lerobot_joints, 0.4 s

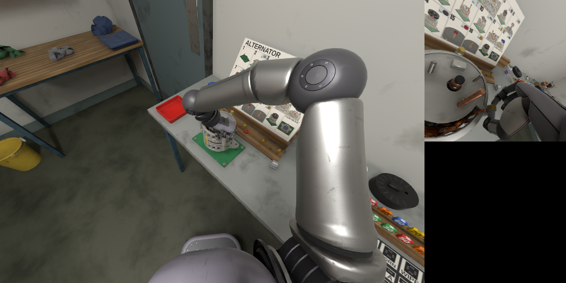R joints 129 9 42 96 -64 -88 156, 468 -91 153, 1 -1 -100, -9 -100 1, 4, tips 14 26 90, 16 48 93, 5 37 55, -8 34 49. Torso joints 810. Base. Head -6 54. Camera 124 -8 613, 58 -6 -81, -10 -100 0
{"j1.pos": 128.9, "j2.pos": 9.1, "j3.pos": 41.5, "j4.pos": 95.7, "j5.pos": -64.2, "j6.pos": -88.3, "j7.pos": 156.2, "grip.pos": 5, "thumb_x.pos": 13.9, "thumb_y.pos": 25.7, "thumb_z.pos": 90.4, "index_x.pos": 16.0, "index_y.pos": 47.5, "index_z.pos": 92.8, "middle_x.pos": 5.5, "middle_y.pos": 36.8, "middle_z.pos": 54.7, "ring_x.pos": -8.5, "ring_y.pos": 34.2, "ring_z.pos": 49.0, "t1.pos": 809.7, "forward.pos": 0.0, "left.pos": 0.0, "turn_left.pos": 0.0, "pan.pos": -5.6, "tilt.pos": 54.4}

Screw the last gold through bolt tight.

{"j1.pos": 137.3, "j2.pos": 20.6, "j3.pos": 39.8, "j4.pos": 119.1, "j5.pos": -94.9, "j6.pos": -67.1, "j7.pos": 127.1, "grip.pos": 10, "thumb_x.pos": 13.7, "thumb_y.pos": 23.4, "thumb_z.pos": 90.3, "index_x.pos": 16.0, "index_y.pos": 46.1, "index_z.pos": 91.9, "middle_x.pos": 5.5, "middle_y.pos": 36.4, "middle_z.pos": 62.2, "ring_x.pos": -8.0, "ring_y.pos": 34.2, "ring_z.pos": 55.5, "t1.pos": 810.9, "forward.pos": 0.1, "left.pos": -0.1, "turn_left.pos": 0.0, "pan.pos": -5.5, "tilt.pos": 54.3}
